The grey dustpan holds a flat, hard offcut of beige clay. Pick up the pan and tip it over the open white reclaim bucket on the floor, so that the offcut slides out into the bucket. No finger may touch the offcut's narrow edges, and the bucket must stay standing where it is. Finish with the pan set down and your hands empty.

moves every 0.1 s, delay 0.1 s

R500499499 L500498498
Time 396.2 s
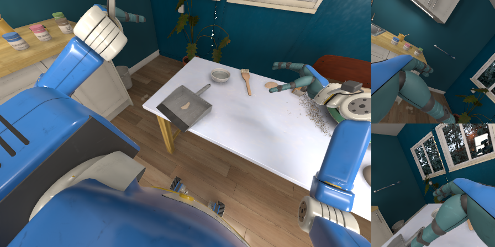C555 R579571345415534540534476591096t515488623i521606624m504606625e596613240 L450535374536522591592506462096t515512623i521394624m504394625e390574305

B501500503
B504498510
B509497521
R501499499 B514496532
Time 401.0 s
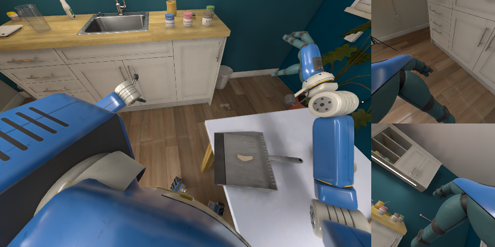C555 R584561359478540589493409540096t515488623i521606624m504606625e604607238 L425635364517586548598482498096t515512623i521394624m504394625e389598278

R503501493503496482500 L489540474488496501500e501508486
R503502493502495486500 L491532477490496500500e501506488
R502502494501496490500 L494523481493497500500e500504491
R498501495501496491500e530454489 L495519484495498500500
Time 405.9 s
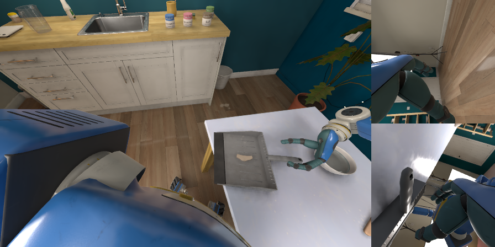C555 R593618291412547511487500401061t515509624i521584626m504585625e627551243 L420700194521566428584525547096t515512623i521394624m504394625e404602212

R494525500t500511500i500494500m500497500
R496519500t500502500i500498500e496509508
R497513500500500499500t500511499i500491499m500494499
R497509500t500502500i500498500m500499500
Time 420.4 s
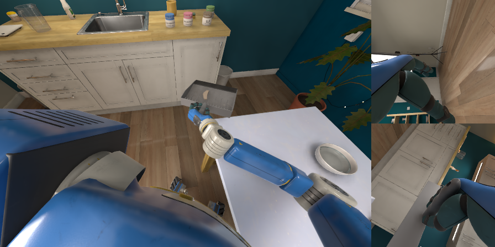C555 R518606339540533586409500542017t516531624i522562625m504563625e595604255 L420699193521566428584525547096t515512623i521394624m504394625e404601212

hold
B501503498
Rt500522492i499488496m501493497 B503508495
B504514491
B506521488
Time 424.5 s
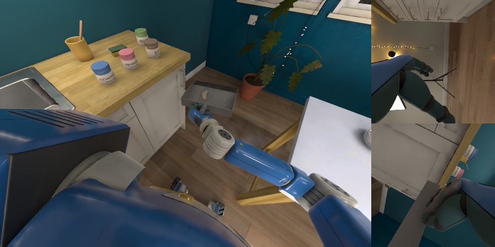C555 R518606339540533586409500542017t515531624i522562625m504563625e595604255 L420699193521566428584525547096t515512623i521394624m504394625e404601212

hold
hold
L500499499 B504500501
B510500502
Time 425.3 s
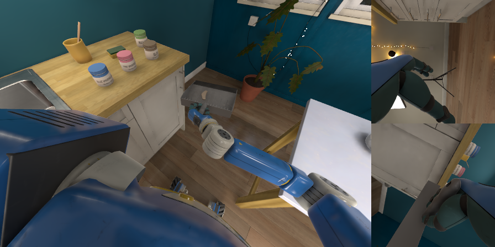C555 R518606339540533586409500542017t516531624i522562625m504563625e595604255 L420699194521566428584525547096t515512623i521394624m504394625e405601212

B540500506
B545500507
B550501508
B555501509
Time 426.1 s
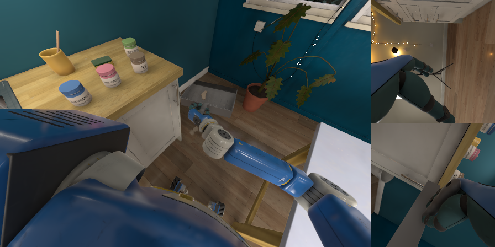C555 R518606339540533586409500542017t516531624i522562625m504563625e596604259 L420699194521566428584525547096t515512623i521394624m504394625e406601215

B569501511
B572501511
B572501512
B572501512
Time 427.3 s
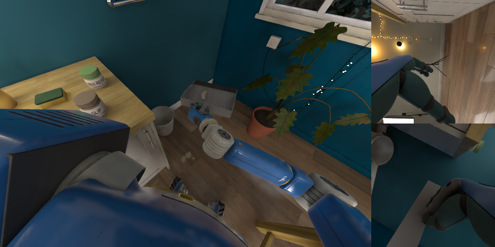C555 R518607339540533586409500542017t516531624i522562625m504563625e596604257 L420699193521566427584525547096t515512623i521394624m504394625e406601214

B549501508
B544500507
B539500506
B534501505
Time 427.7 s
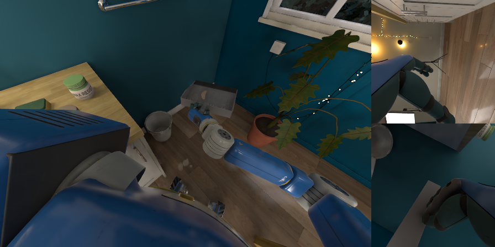C555 R518607339540533586409500542017t516531624i522562625m504563625e595604256 L420699193521566427584525547096t515512623i521394624m504394625e405601213

B528501504
B521500504
B515500503
B509500501
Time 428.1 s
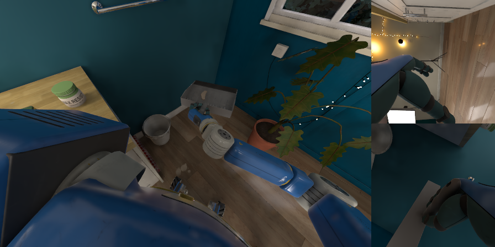C555 R518607339540533586409500542017t516531624i522562625m504563625e594604254 L420699193521566427584525547096t515512623i521394624m504394625e404601211

B504499501
B503498506
B507495514
B513492523
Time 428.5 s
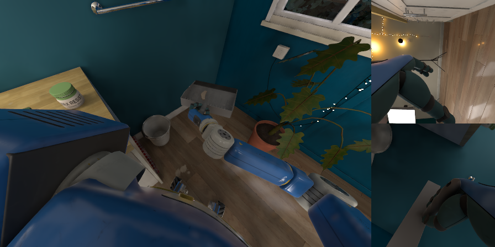C555 R518606339540533586409500542017t516531624i522562625m504563625e595604256 L420699194521566428584525547096t515512623i521394624m504394625e405601212

B518489532
B523487540
B527485548
B531482555
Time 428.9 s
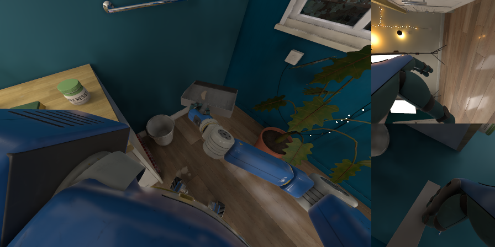C555 R518606339540533586409500542017t516531624i522562625m504563625e595604255 L420699193521566428584525547096t515512623i521394624m504394625e405601212

B535480561
B539479567
B542478572
B543477575
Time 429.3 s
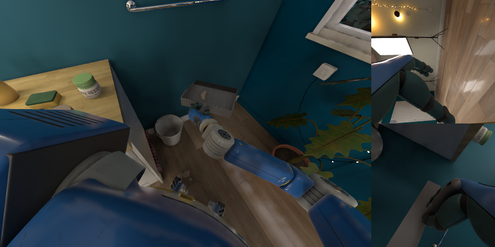C555 R518606339540533586409500542017t516531624i522562625m504563625e594604255 L420699194521566428584525547096t515512623i521394624m504394625e404601212

B545476578
B546476580
B546476580
B547475581
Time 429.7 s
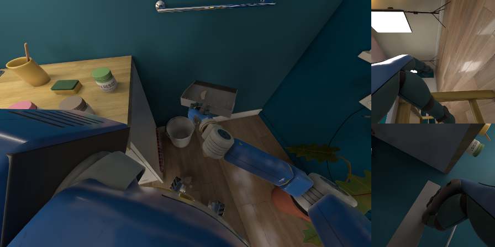C555 R518606339540533586409500542017t516531624i522562625m504563625e595604260 L420699194521566428584525547096t515512623i521394624m504394625e407601211

B546475580
B544476576
B543477574
B541478570
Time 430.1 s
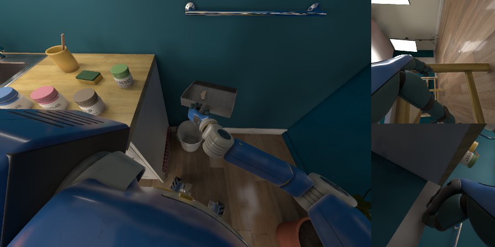C555 R518606339540533586409500542017t516531624i522562625m504563625e595604259 L420699194521566428584525547096t515512623i521394624m504394625e406601211

B537480565
B533482559
B529484552
Rt501522492i498487495m500493497 B526486545
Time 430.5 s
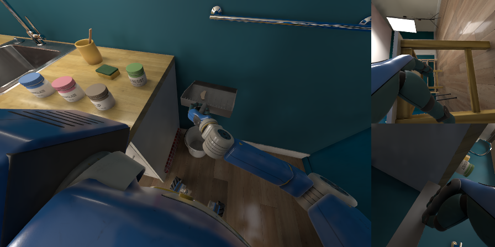C555 R518606339540533586409500542017t516531624i522562625m504563625e594604258 L420699193521566428584525547096t515512623i521394624m504394625e405601211

B521488537
B516490529
B511493521
B507496512
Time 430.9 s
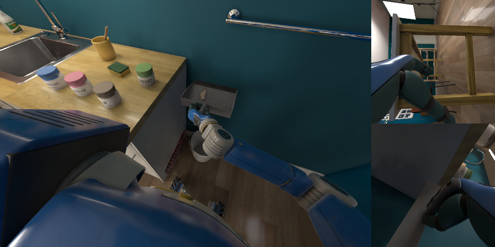C555 R518606339540533586409500542017t516531624i521562625m504563625e594604255 L420699193521566428584525547096t515512623i521394624m504394625e404601212

hold
hold
hold
hold
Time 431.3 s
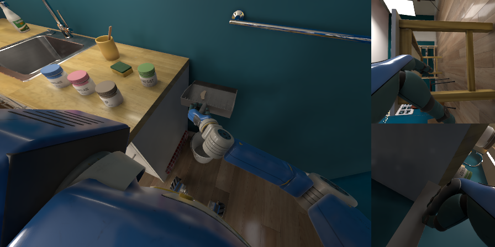C555 R518606339540533586409500542017t516531624i521562625m504563625e595604255 L420699193521566428584525547096t515512623i521394624m504394625e404601212

hold
R500505496
R499514492
R499526487501501500500
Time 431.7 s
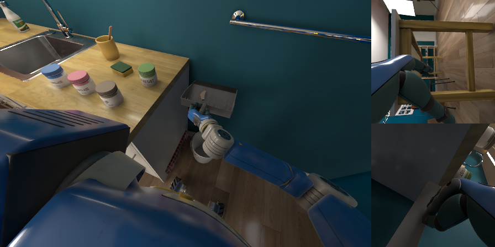C555 R518610337540533586409500542017t516531624i521562625m504563625e594606253 L420699193521566428584525547096t515512623i521394624m504394625e404601212

R499535483502502500500
R500542479
R501546477502502500500t500522492e496521467
R502547476502502500500
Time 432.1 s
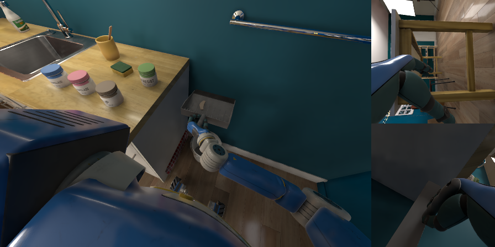C555 R518625331541532585410499544017t516531624i521562625m504563625e593615241 L420699193521566428584525547096t515512623i521394624m504394625e404601212

R502548476502502500500
R501548476502501500500
R500548476503501500500e491515468
R500548477503502500500
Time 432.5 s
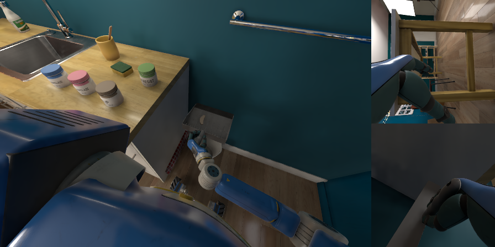C555 R518646321543531585411498546017t516531624i521562625m504563625e589623226 L420699193521566428584525547096t515512623i521394624m504394625e404601212

R500547478
R498548478501502500500
R497547479e485508485
R499547481498501501500e489505492
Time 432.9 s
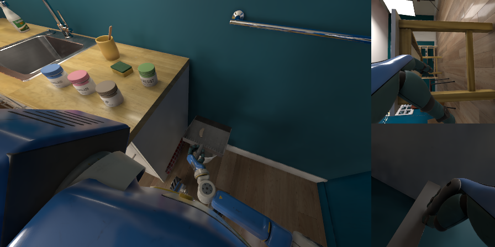C555 R518667312546530584413497549017t516531624i521562625m504563625e583627216 L420699193521566428584525547096t515512623i521394624m504394625e404601212

R502547484494500504500
R505541490489499506500
R507532497486499508500
R508523505485500509500
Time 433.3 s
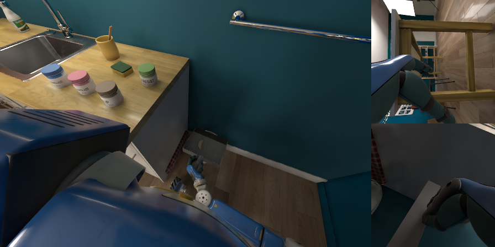C555 R519687306543543579413497549017t515531624i521562625m504563625e582628215 L420699194521566428584525547096t515512623i521394624m504394625e404601212

R507515510485500509500
R506507516485501508500
R505503519485503509500
R503500522486504509500
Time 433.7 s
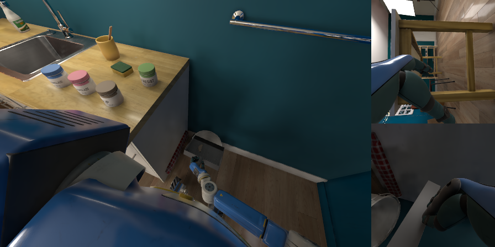C555 R522695312536568564414497552017t515531624i521562625m504563625e585625224 L420699193521566428584525547096t515512623i521394624m504394625e404601212

R502499524486505509500e506486538
R502497526487506509500
R503496527487507509500
R503495529487507510500
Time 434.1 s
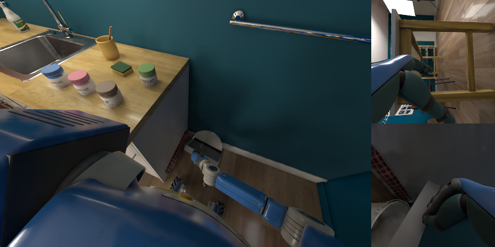C555 R522695320531582548419497558017t515531624i521562625m504563625e586619239 L420699193521566428584525547096t515512623i521394624m504394625e404601212

R504494530488508510500
R505493529489510510500
R506492529489510510500
R508491529490510510500
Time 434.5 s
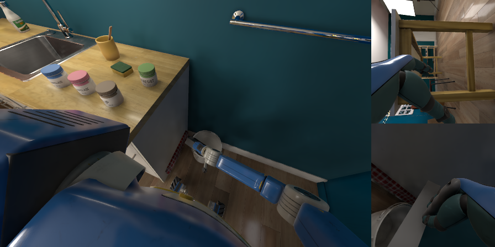C555 R524694334522594525429498570017t515531624i521562625m504563625e585612253 L420699193521566428584525547096t515512623i521394624m504394625e404601212

R509491528491511510500
R509491526491512510500
R510490525492512511500
R511490523493512511500
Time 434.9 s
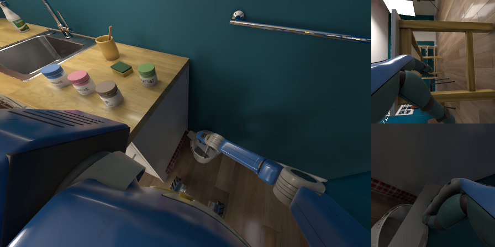C555 R527691344512599511440499580017t515531624i520562625m504563625e582605263 L420699193521566428584525547096t515512623i521394624m504394625e404601212

R512491521493513511500
R512491520494513511500
R512492518495513511500
R513494515495514511500
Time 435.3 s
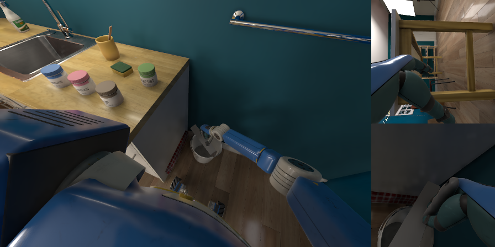C555 R531688353496600500456499590017t515531624i520562625m504563625e579601268 L420699193521566428584525547096t515512623i521394624m504394625e404601212

R514496514496514511500
R515497512497514510500
R515499510497514510500
R515499509498514511500
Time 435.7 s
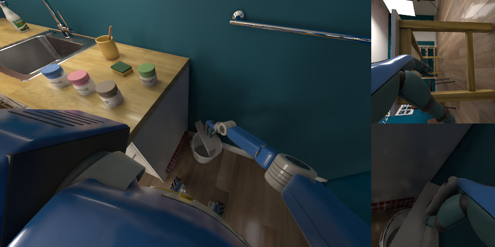C555 R536688358480598496476499597017t514531624i520562625m504563625e576602269 L420699193521566428584525547096t515512623i521394624m504394625e404601212

R515500507499515511500
R516501505499515510500
R516502503499515510500
R514502501500514510500
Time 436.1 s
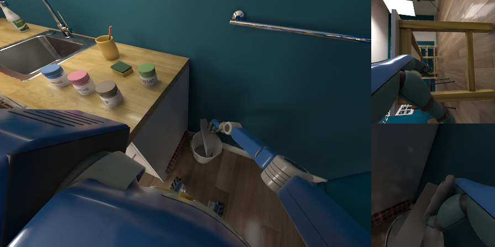C555 R543689362463593500500500600017t514531624i520562625m504563625e574604267 L420699193521566428584525547096t515512623i521394624m504394625e404601212

R513502500501512508500e504504495
R510501500501509506500e504502497
R507500499501506504500
R504499498500503502500
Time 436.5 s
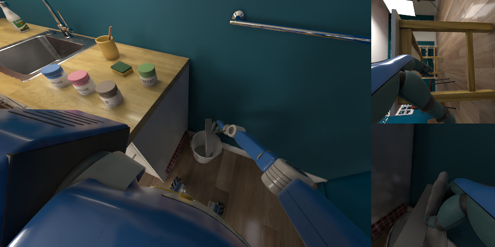C555 R547690362454589506514500599017t514531624i520562625m504563625e576605265 L420699193521566428584525547096t515512623i521394624m504394625e404601212

R502498499500501501500
hold
hold
hold
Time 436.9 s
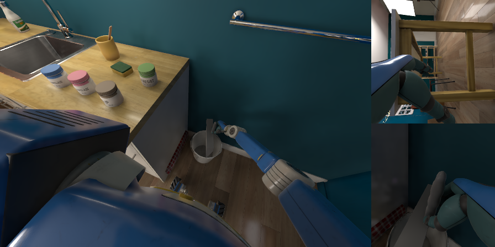C555 R547690362454588507515501599017t514531624i520562625m504563625e576605265 L420699193521566428584525547096t515512623i521394624m504394625e404601212

hold
hold
hold
hold
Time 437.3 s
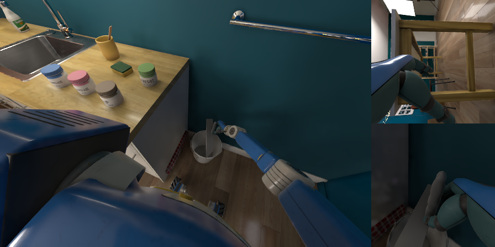C555 R547690362454588507515501599017t514531624i520562625m504563625e576605265 L420699193521566428584525547096t515512623i521394624m504394625e404601212

R500494497500498498500t503522492m500494498
R500490494500496496500
R501485490499494494500
R501481486499492491500
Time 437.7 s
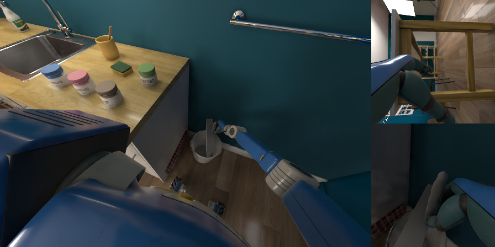C555 R547687360459591504510501599017t514531624i520562625m504564625e582603264 L420699193521566428584525547096t515512623i521394624m504394625e404601212

R501476482499490488500
R501473480500489486500
R501472480501488485500
R499472481501488485500e523483496
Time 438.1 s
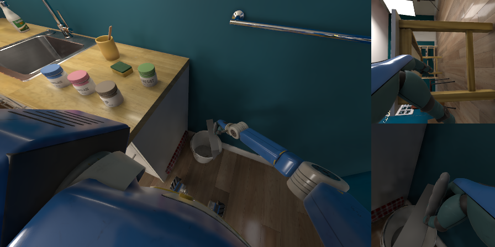C555 R549678353478597499494500600017t514531624i520562625m504564625e595598260 L420699193521566428584525547096t515512623i521394624m504394625e404601212

R498472482501488486500e520482498
R498472482502489486500e518483498
R499472482503489485500
R498472482503489485500
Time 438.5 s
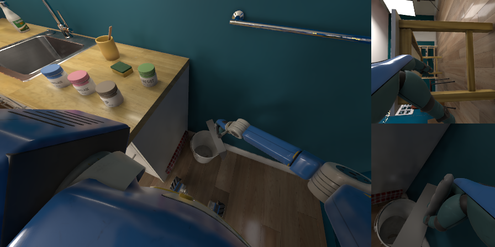C555 R549668346497600500480499598017t514531624i520562625m504564625e603591259 L420699193521566428584525547096t515512623i521394624m504394625e404601212

R498472482504490484500
R498472483505490484500
R497471483505490485500
R497472483505491485500
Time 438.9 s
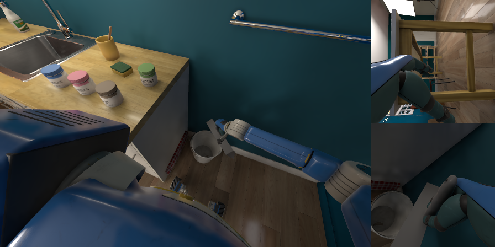C555 R549657339519598508465499594017t514531624i520562625m504564625e608585258 L420699193521566428584525547096t515512623i521394624m504394625e404601212

R496472484506492484500e506484504
R496471485507492484500e504484506
R496471485507492484500t504522492m501493498e503486505
R496471485508492484500e502487505
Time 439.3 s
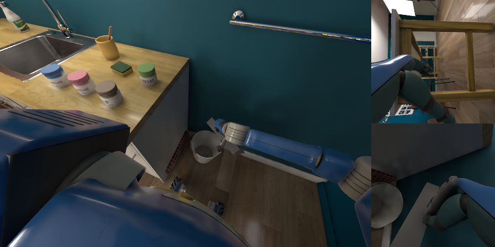C555 R548644332541588522452500588017t514531624i520562625m504564625e611579260 L420699193521566428584525547096t515512623i521394624m504394625e404601212

R495471486509493485500e500488506
R494471486509493485500e499489507
R494471487510494485500e497489509
R494471488510494484500
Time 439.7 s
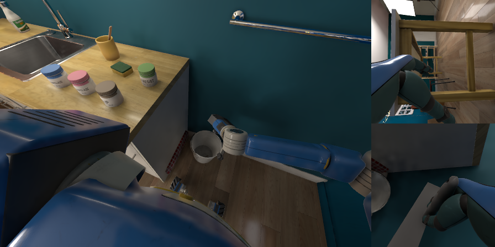C555 R547631328555574539443499582017t515531624i521562625m505563625e610574262 L420699193521566428584525547096t515512623i521394624m504394625e404601212

R494471490510495484500
R493471490511495485500
R493471491512496485500
R493471492512496485500
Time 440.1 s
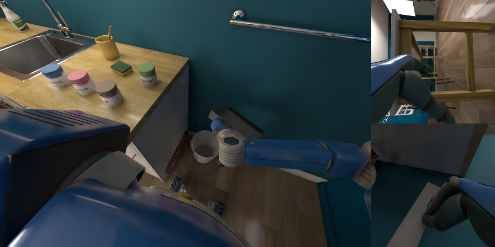C555 R544619324566553554437499578017t516531624i521562625m505563625e608570267 L420699193521566428584525547096t515512623i521394624m504394625e404601212

R493473493511497486500e487489515
R493476494510498488500
R495482496507499491500
R497488497505499493500
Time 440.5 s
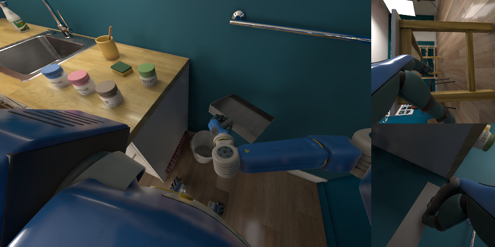C555 R542609323570535562434499575017t516531624i521562625m505563625e603567272 L420699193521566428584525547096t515512623i521394624m504394625e404601212

R499493498
R500497499502500498500
hold
hold
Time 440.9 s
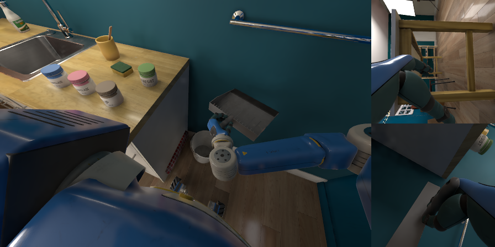C555 R542607322572530563434500575017t516531624i521562625m505563625e602566273 L420699193521566428584525547096t515512623i521394624m504394625e404601212

R500498499
B498502495
B493505487
Rt501522492i500488496m500493497 B488508478
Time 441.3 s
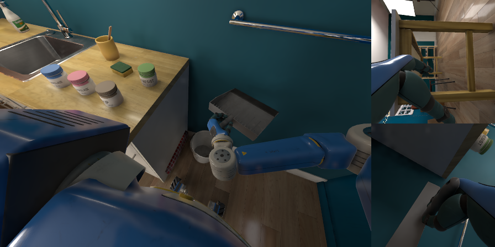C555 R542607322571530563434500575017t516531624i521562625m505563625e601566271 L420699193521566428584525547096t515512623i521394624m504394625e403601212

B483512469
B478516460
B474519453
B471521446
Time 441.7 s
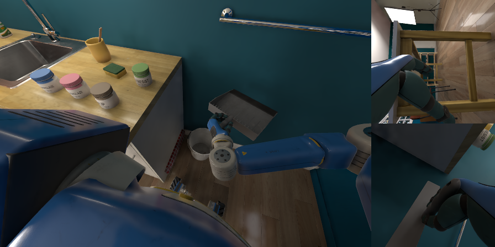C555 R542607322571530563434500575017t516531624i521562625m505563625e602566273 L420699193521566428584525547096t515512623i521394624m504394625e404601212

B468523439
B466526433
B463528429
B461530425
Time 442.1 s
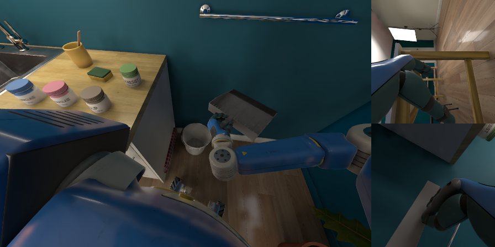C555 R542607322571530563434500575017t516531624i521562625m505563625e601566273 L419699193521566428584526547096t515512623i521394624m504394625e403601212

B460531422
B459532420
B458533419
R498498500501501499500 B459532421
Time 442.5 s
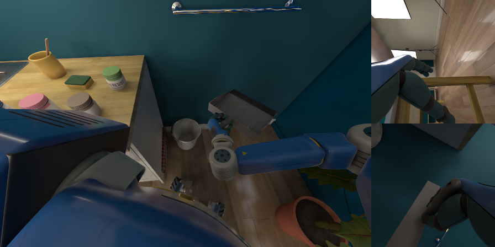C555 R542607322571530563434500575017t516531624i521562625m505563625e602566273 L420699194521566428584525547096t515512623i521394624m504394625e404601212

B460531423
B461530424
B463528429
R500499500 B465526433
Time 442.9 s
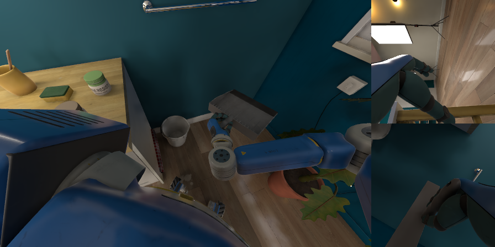C555 R542607323572530563434500575017t516531624i521562625m505563625e601566269 L420699194521566428584525547096t515512623i521394624m504394625e402601213

B468524440
B472521446
B475518453
Rt500522492 B479515461
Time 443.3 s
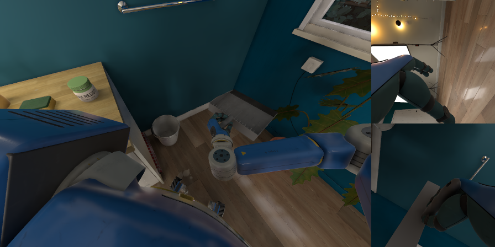C555 R542607322572530563434500575017t516531624i521562625m505563625e602566271 L420699194521566428584525547096t515512623i521394624m504394625e403601213

B484512469
B488508477
B493505487
hold
